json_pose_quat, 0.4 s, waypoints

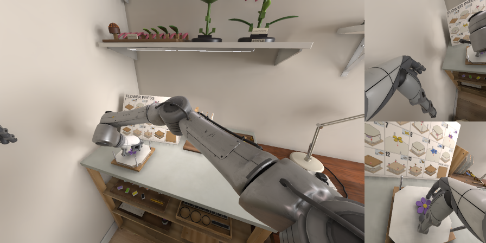R 748 -38 41, 20 5 -98, 26 -97 0, 33, tips 14 17 125, 16 84 125, 7 48 70, -11 45 62. L 602 300 305, 0 0 -100, -100 0 0, 104, tips 9 10 133, 25 -112 135, 6 -113 135, -11 -113 131. Base. Head -27 30. Camera 137 -38 558, 77 -39 -51, -45 -89 0
{"right": {"position": [0.748, -0.038, 0.041], "rotation": [0.011, -0.986, -0.130, -0.105], "gripper": 0.033, "thumb": [0.014, 0.017, 0.125], "index": [0.016, 0.084, 0.125], "middle": [0.007, 0.048, 0.070], "ring": [-0.011, 0.045, 0.062]}, "left": {"position": [0.602, 0.300, 0.305], "rotation": [0.001, 0.707, -0.707, -0.001], "gripper": 0.104, "thumb": [0.009, 0.010, 0.133], "index": [0.025, -0.112, 0.135], "middle": [0.006, -0.113, 0.135], "ring": [-0.011, -0.113, 0.131]}, "base": [0.000, 0.000, 0.000], "head": [-0.467, 0.528]}

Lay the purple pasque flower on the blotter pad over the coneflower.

{"right": {"position": [0.749, -0.039, 0.072], "gripper": 0.036, "thumb": [0.013, 0.014, 0.128], "index": [0.016, 0.087, 0.128], "ring": [-0.011, 0.046, 0.062]}, "left": {"rotation": [0.000, 0.707, -0.707, -0.002]}}
